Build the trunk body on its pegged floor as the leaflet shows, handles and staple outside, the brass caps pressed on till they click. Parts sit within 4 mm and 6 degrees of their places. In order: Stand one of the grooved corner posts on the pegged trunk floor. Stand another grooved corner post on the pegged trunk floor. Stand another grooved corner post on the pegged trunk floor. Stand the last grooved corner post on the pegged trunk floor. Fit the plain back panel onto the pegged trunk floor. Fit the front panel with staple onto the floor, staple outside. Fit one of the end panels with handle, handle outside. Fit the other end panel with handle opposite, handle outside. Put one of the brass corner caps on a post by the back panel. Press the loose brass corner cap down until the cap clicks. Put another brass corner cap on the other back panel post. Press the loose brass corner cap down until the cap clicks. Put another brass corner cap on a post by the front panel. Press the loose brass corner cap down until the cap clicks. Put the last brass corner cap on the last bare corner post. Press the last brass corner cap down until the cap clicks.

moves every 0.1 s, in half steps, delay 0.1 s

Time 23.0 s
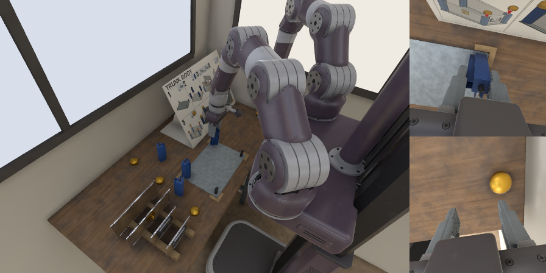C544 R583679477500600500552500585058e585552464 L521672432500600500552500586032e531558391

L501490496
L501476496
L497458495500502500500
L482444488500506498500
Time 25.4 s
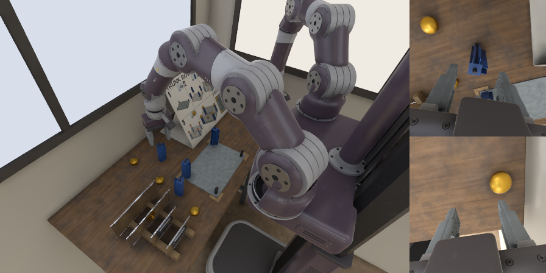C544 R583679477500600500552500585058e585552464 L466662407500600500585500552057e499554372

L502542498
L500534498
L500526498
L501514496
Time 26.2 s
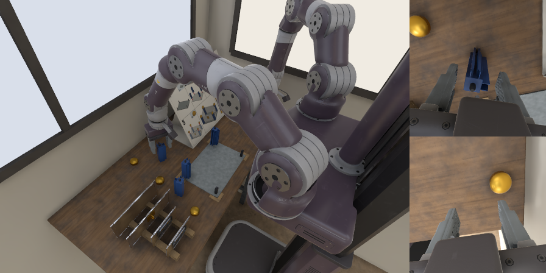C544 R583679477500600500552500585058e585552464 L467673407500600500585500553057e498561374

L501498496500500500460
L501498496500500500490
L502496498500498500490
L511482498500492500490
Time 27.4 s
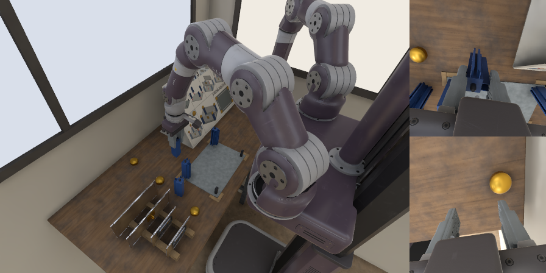C544 R583679477500600500552500585058e585552464 L484666409499600500556500583031e507551376

L552490505500462500500
L555492503500462500500
L555492503502464498500
L552490505502464498500
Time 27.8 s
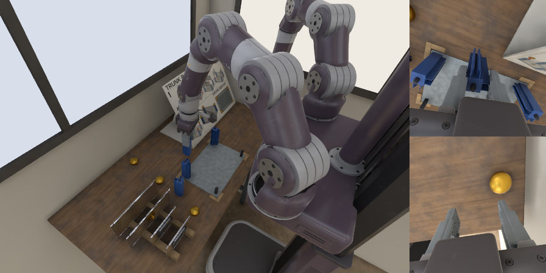C544 R583679477500600500552500585058e585552464 L494664410499600500534501594031e514548378

L553492503500464498500
L553492503500464500500
L553492503500462500500
L552490505500462498500
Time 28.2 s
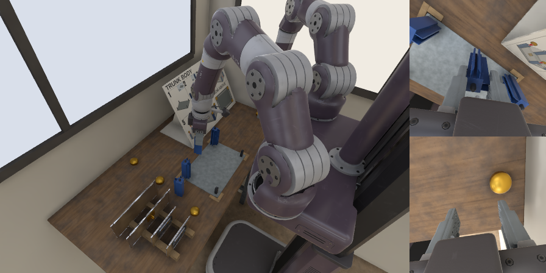C544 R583679477500600500552500585058e585552464 L506663411499600500504500600031e521545379

L553492503500464498500
L553492503502464498500
L553490503502464500500
L555490503500462500500
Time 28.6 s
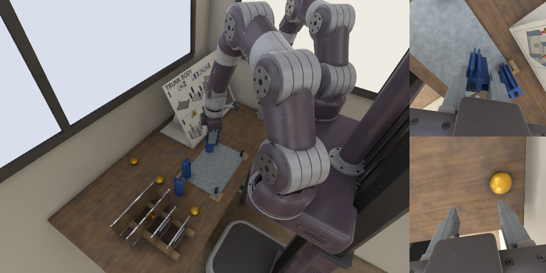C544 R583679477500600500552500585058e585552464 L518661412499600500477499597031e528542380

L555492503500462498500
L552492505500462498500
L552490505500464498500
L553490503500464498500
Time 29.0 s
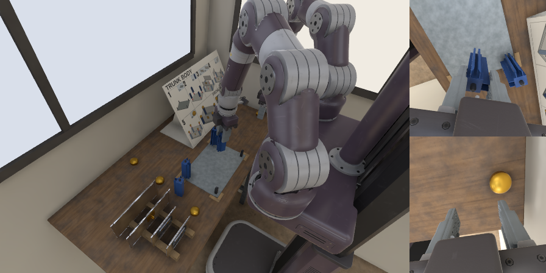C544 R583679477500600500552500585058e585552464 L529660414499600500451500587031e535541381

L553492503502462500500
L555494503502462500500
L555498503500464498500
L550500504500466498500
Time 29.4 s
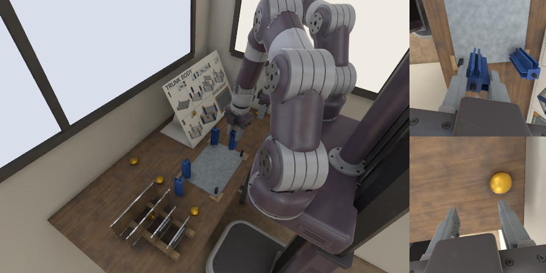C544 R583679477500600500552500585058e585552464 L540659415499600500429499570031e543539381

L546502503500466498500
L536502501500474500500
L527502499500482500500
hold
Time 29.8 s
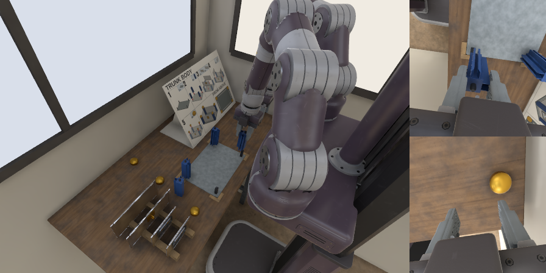C544 R583679477500600500552500585058e585552464 L549659416499600500416499555031e549540382

hold
L500498498
hold
L500500498
L499504496
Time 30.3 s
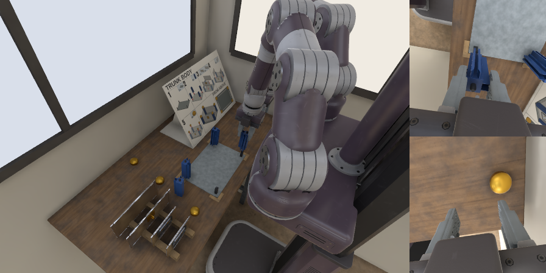C544 R583679477500600500552500585058e585552464 L550660416500600500414500551031e550540382

L497508495498498500500
L497512495
L499516496
L501516496
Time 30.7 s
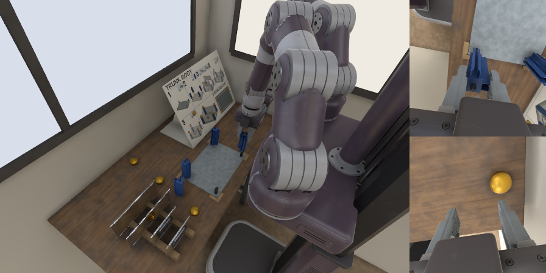C544 R583679477500600500552500585058e585552464 L550662416500600499414500551031e549542383

L500516498
L500522500
L500526500
Re500500498 L500526498e502520519
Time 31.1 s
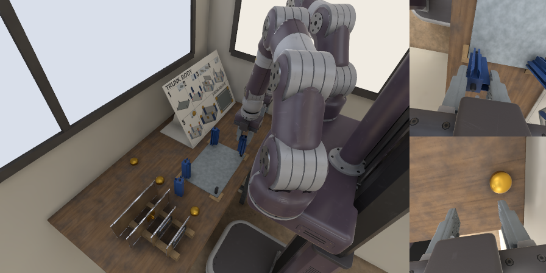C544 R583679477500600500552500585058e585552464 L550666415500600499414501551031e549545385

L500526498
L500518498
L500510498
L500504498
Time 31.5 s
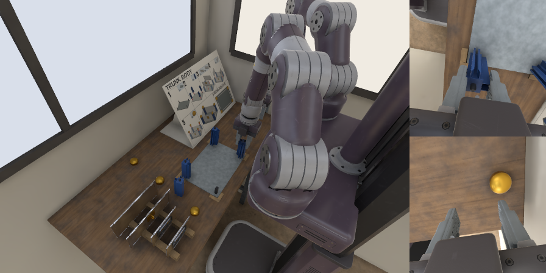C544 R583679477500600500552500585058e585552463 L550672415500600499414500551031e549549388

L500506498
hold
hold
L500502498500500500526
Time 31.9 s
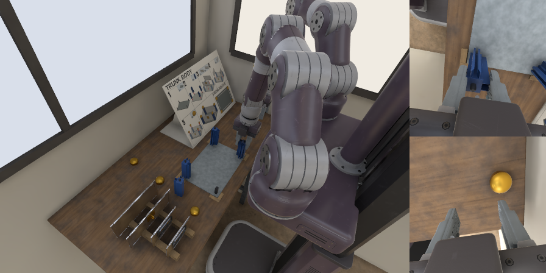C544 R583679476500600500552500585058e585552463 L550672415500600499414500551031e549550388

L500498498
L500494498
L501488496
L497474493502500500500
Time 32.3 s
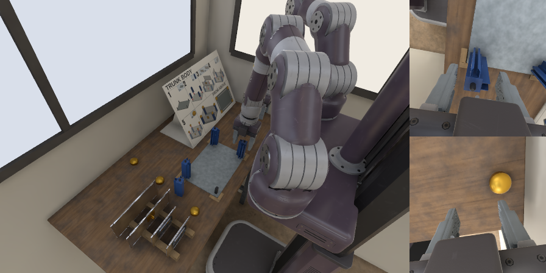C544 R583679477500600500552500585058e585552463 L550672416500600498414501551057e549550388

L492456490
L469454473502496500500
L444462454502494498500
L427476438500492498500
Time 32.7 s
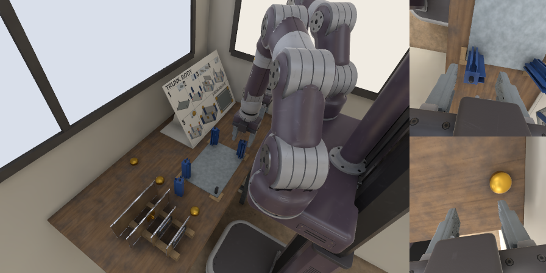C544 R583679477500600500552500585058e585552463 L547664413500600500413500550057e547543384

L420488432500490500500
L418494432500490502500
L420496432498490502500
L420494430498490502500
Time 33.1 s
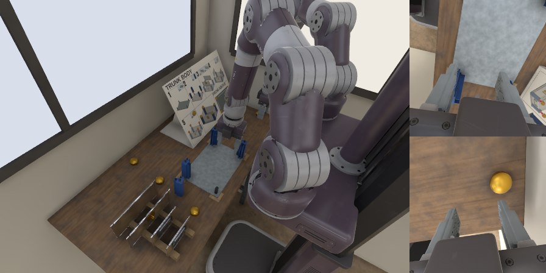C544 R583679477500600500552500585058e585552463 L530661400500600501410500544057e535537377

L418494430500490502500
L418494430500490502500
L418494432498490500500
L418496432498492500500
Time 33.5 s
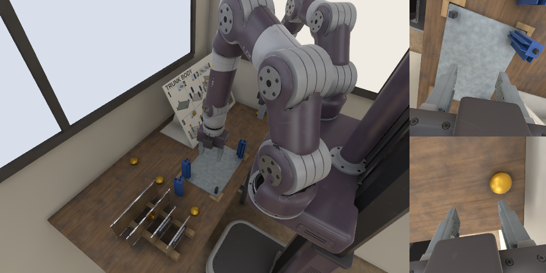C544 R583679477500600500552500585058e585552463 L513660387500600501407500538057e522535369

L418496432500492502500
L422496435500490502500
L427498438498490502500
L446508454498494502500
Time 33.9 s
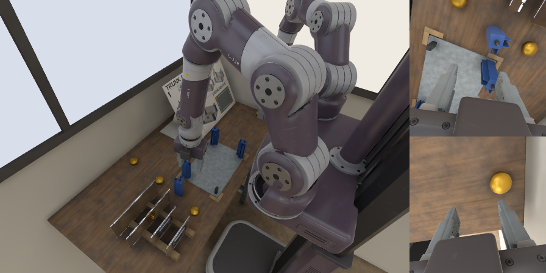C544 R583679477500600500552500585058e585552463 L496659373501600501405500531057e509534359

L467516471
L485514485500498502500
hold
hold
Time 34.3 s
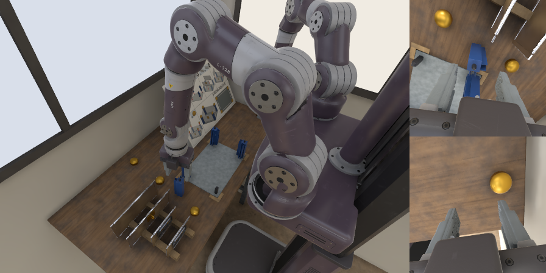C544 R583679477500600500552500585058e585552463 L487661367500600501404500529057e503537354

hold
L501514494500502500500
L503528495498504500500
L503538495
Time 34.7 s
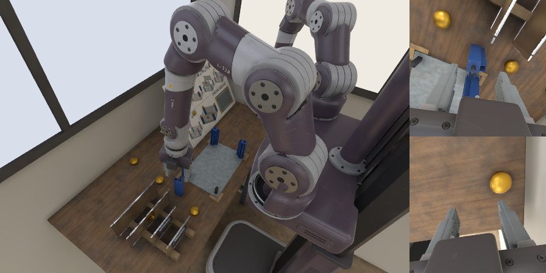C544 R583679477500600500552500585058e585552463 L487663367500600500404500529057e502538355

L501540496
L500534498
L502526498
L503514496
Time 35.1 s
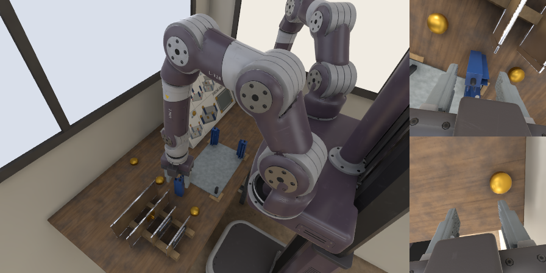C544 R583679477500600500552500585058e585552463 L488671366500600499405500530057e499545357

hold
hold
L500498498500500500460
L500498498500500500460
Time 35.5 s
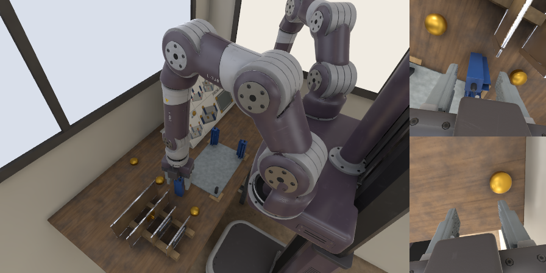C544 R583679477500600500552500585058e585552463 L488673366500600499405500530057e498546358

L500498498502500500460
L500498498502500500469
L502496498500500500500
L509480498500502500500
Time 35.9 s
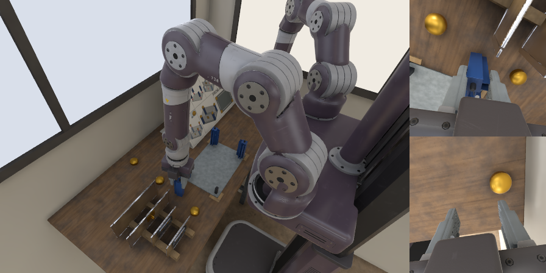C544 R583679477500600500552500585058e585552463 L488673366500600500405500530031e498546358

L521464498500504500500
L547458501500508500500
L571458502500514500500
L585462503500518500500
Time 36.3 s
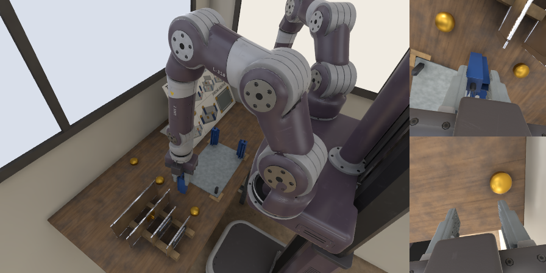C544 R583679477500600500552500585058e585552463 L493667366500600500406500533031e503540358

L593466503500518498500
L591478503498518498500
L584488501498516500500
L563496501500514500500
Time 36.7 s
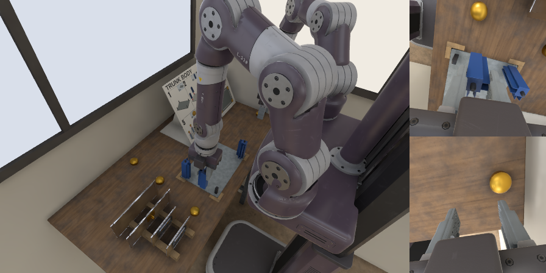C544 R583679477500600500552500585058e585552463 L509660368500600500410500543031e516533361

L545500501500510500500
L525500499
hold
hold
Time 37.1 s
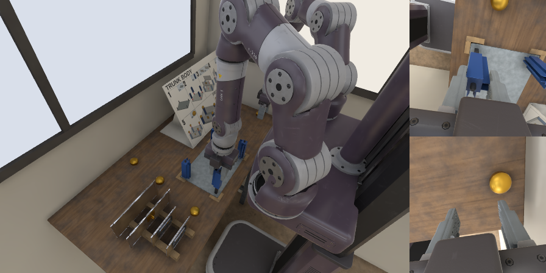C544 R583679477500600500552500585058e585552463 L522660368499600499414500551031e524532364

hold
L498506500500500498500
L498512502
L498514502500500498500
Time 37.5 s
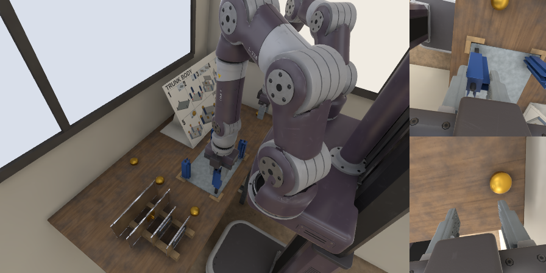C544 R583679477500600500552500585058e585552463 L521660368500600500414500551031e523533364

L498516500
L500520498
L500524498
L500530498
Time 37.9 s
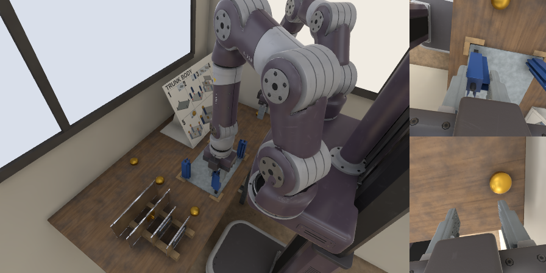C544 R583679477500600500552500585058e585552463 L521664369501600499414501551031e522537367

L500532498
L500524498
L500512498
L500508498
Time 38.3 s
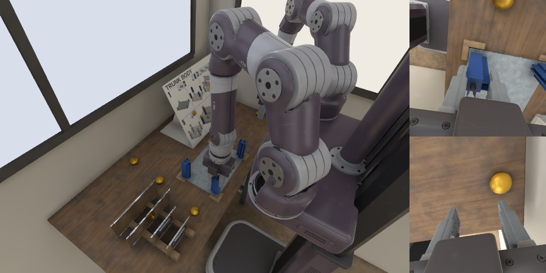C544 R583679477500600500552500585058e585552463 L521671369501600499414501551031e519543370

L502506498
L502504498
hold
hold
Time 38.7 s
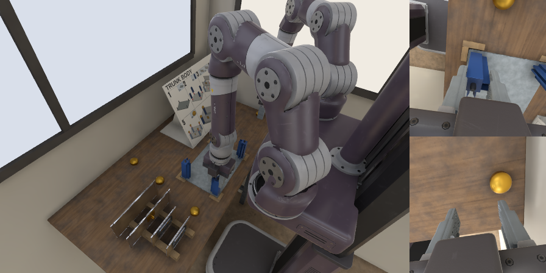C544 R583679476500600500552500585058e585552463 L521672369501600499414501551031e519544371

L500500498500500498527
L500498498
L500496498
L501492496
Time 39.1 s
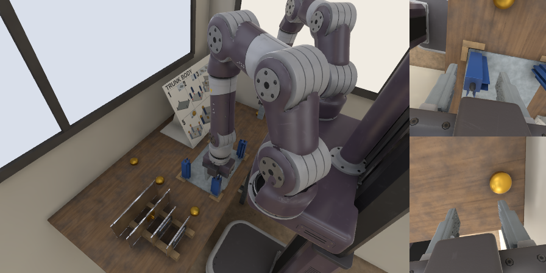C544 R583679477500600500552500585058e585552463 L521672369501600499414502551058e519544370

L501476496502500500500
L495458495502500502472
L477446491
L455444489
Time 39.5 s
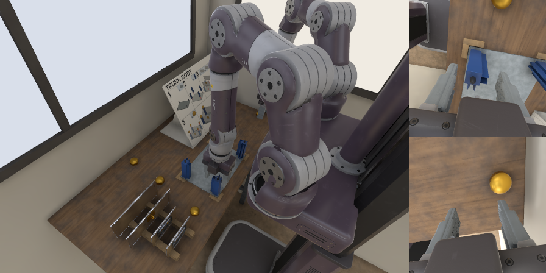C544 R583679477500600500552500585058e585552463 L520667369501600500414501551050e520539368

L429462485
L412482482
L402492480
L400492481500502500500
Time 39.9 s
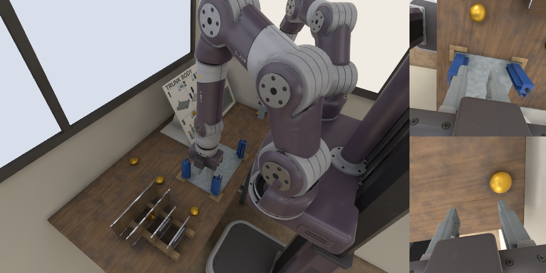C544 R583679476500600500552500585058e585552463 L507659366500600500414500551030e512532360

L399492483
L400490481
L401492477
L401496477
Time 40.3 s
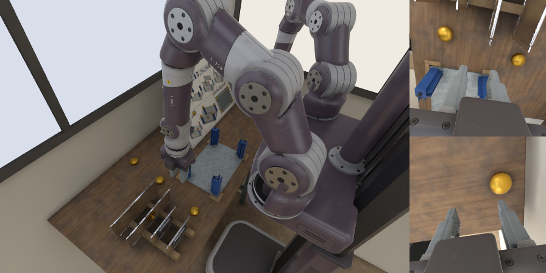C544 R583679477500600500552500585058e585552463 L486658363501600500415501552030e500532353

L406498479
L416500483
L437508487
L463516490
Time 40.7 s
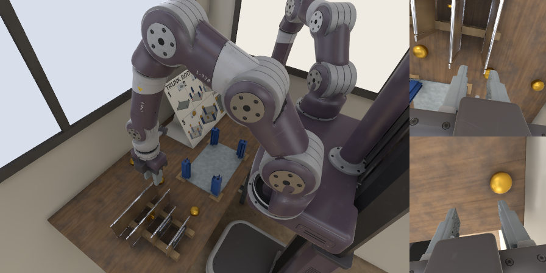C544 R583679477500600500552500585058e585552463 L466657359501600501415501552030e492536346

L483512494500502502500
hold
L500500498
hold
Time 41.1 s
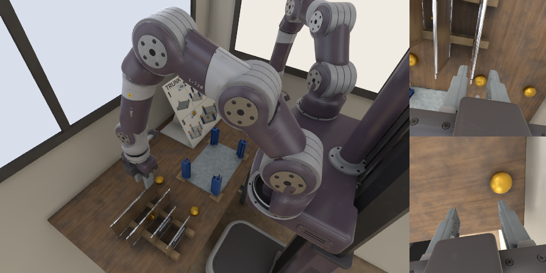C544 R583679476500600500552500585058e585552463 L461659358501600500415500553030e489539345

L501500496
L495502483
L487506465500498500500
L480510447500498502500
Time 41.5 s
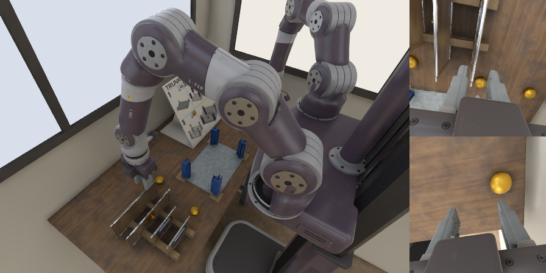C544 R583679477500600500552500585058e585552463 L460660356501600500415500553030e489539345

L478516438
L482524449
L488532467
L495536483
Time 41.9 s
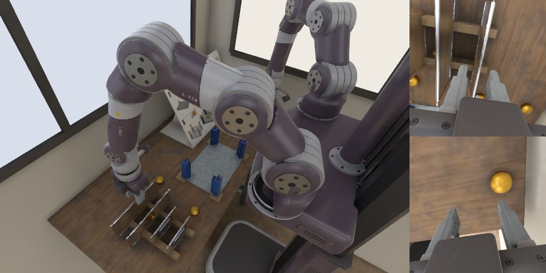C544 R583679476500600500552500585058e585552463 L456665345500600500415500552030e485542338

L499530494
L500516498500498502500
L502504498
L502500498500500500500
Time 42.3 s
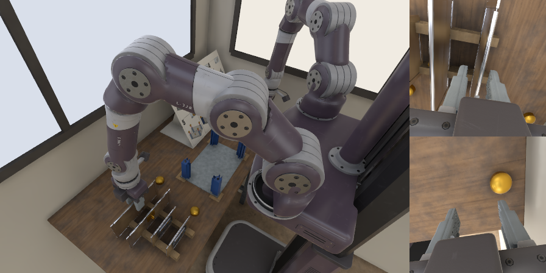C544 R583679477500600500552500585058e585552463 L456670344500600500414500552030e482547337

L502498498500500500470
hold
L500498500
hold
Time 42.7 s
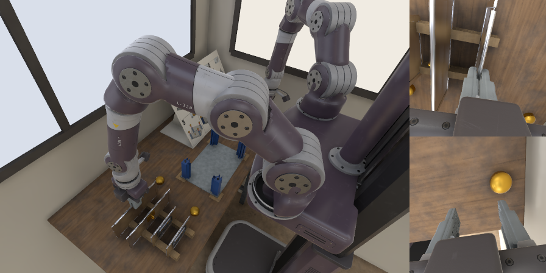C544 R583679476500600500552500585058e585552463 L456670344500600500414500551005e482547337

L500496498
L502476500
L505454503
L520436521
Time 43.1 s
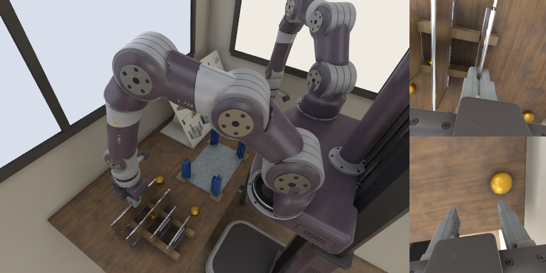C544 R582679476500600500552500585058e585552463 L456667344499600500414500551005e482546337

L535428540
L546432556
L552442566
L557448571
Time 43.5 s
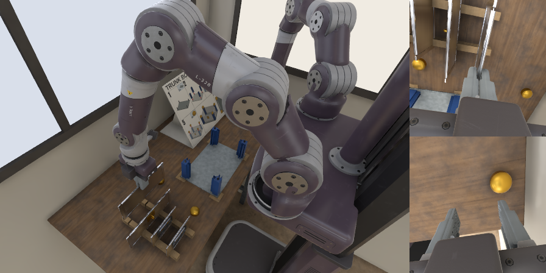C544 R583679476500600500552500585058e585552463 L463653353499600500414499551005e492534341

L559452571
L560460574
L561470578
L563482580
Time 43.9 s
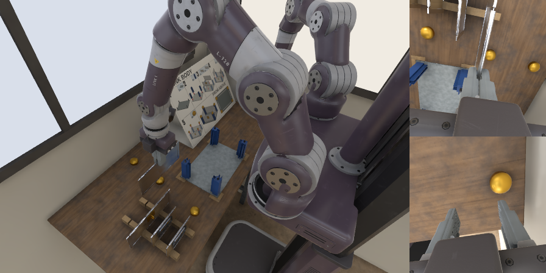C544 R583679477500600500552500585058e585552463 L474644367499600499414499551005e504526349

L563490580
L563494582
L563498580
L565500581
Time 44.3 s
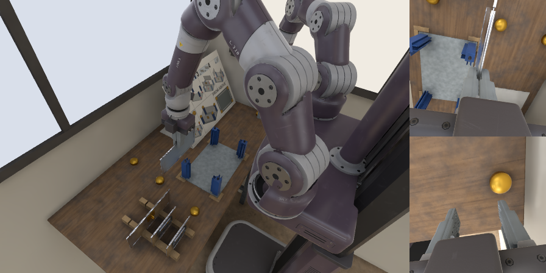C544 R583679477500600500552500585058e585552463 L489642387499600499414500551005e513524358

L565500583
L561502580
L555508571
L539518547
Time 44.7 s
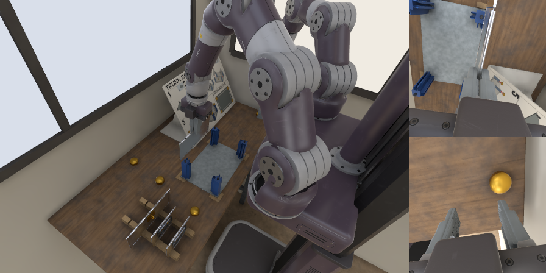C544 R583679477500600500552500585058e585552463 L502642404499600499414500551005e521527368

L521526525
L509518508
hold
L502500498
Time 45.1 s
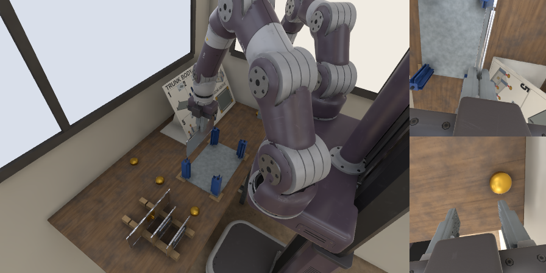C544 R583679477500600500552500585058e585552463 L506646410499600500414500551005e523531374

hold
hold
L502500498502500500500
L505504497
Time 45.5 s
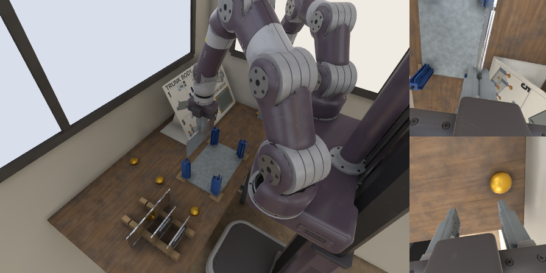C544 R583679477500600500552500585058e585552463 L506647410499600500414500551005e523531374

L505508497502500500500
L502508498
L500508498
L500510498
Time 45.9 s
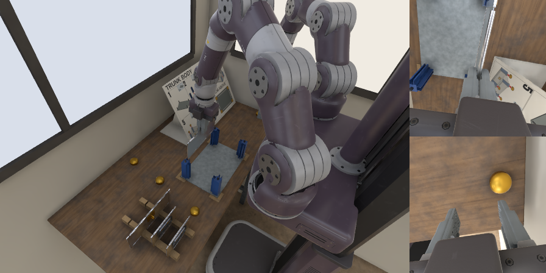C544 R583679477500600500552500585058e585552463 L507648410499600501414499551005e523532375

L500510498
L500510498
L501508496
L501506496
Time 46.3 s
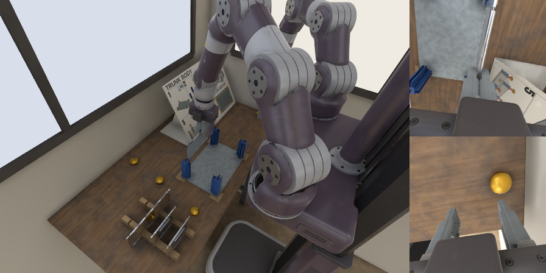C544 R583679477500600500552500585058e585552463 L507651410499600501414499551005e523534376

hold
hold
hold
L503518496502500502500
L501538496
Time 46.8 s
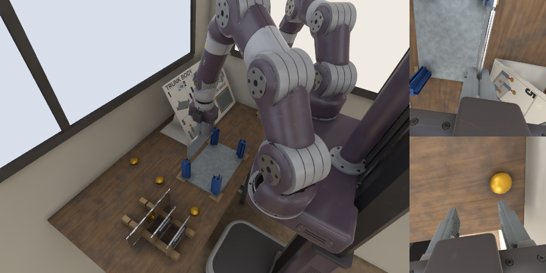C544 R583679477500600500552500585058e585552463 L507652410499600501414499551005e523534376

L500548498
L500552498
L500552498
L500544498
